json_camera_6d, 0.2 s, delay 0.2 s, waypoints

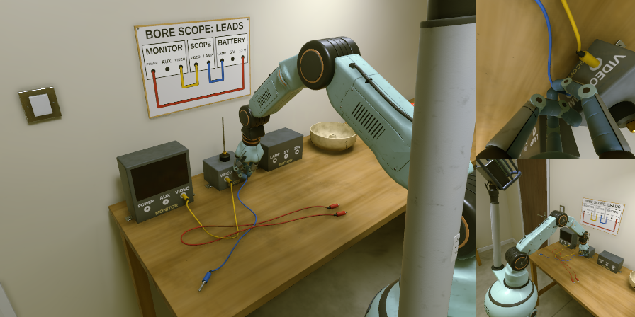R 30 58 1164, -8 77 63, -59 -55 59, 14, tips 0 28 102, 9 -3 144, -6 -3 142. Base. Camera 629, -3 -89 -45
{"arm": {"position": [0.030, 0.058, 1.164], "rotation": [-0.805, 0.328, -0.495, -0.588, -0.549, 0.594], "gripper": 0.014, "thumb": [0.000, 0.028, 0.102], "index": [0.009, -0.003, 0.144], "middle": [-0.006, -0.003, 0.142]}, "base": [0.000, 0.000, 0.000]}

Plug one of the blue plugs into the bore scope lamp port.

{"arm": {"position": [0.035, 0.061, 1.158], "rotation": [-0.807, 0.327, -0.493, -0.586, -0.551, 0.594], "gripper": 0.011, "thumb": [0.000, 0.028, 0.100], "index": [-0.003, 0.000, 0.139], "middle": [0.009, -0.003, 0.132]}, "base": [-0.001, 0.000, 0.000]}
